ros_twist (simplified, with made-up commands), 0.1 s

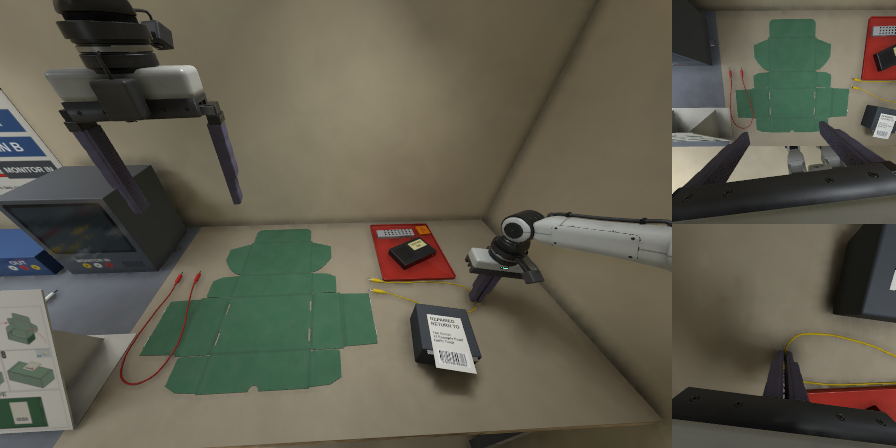R 447 -476 14, 0 0 -100, 34 94 0, 3. L 485 153 390, 0 0 -100, 0 -100 0, 128. Base. Camera 155 -16 575, 77 -14 -62, -18 -98 0

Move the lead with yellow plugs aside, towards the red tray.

right_twist: {linear: {x: 0.000, y: 0.000, z: 0.000}, angular: {x: 0.00, y: 0.00, z: 0.00}}
right_gripper: {position: 0.018}
left_twist: {linear: {x: 0.000, y: 0.000, z: 0.000}, angular: {x: 0.00, y: 0.00, z: 0.00}}
left_gripper: {position: 0.128}
cmd_vel: {linear: {x: 0.000, y: 0.000}, angular: {z: 0.00}}
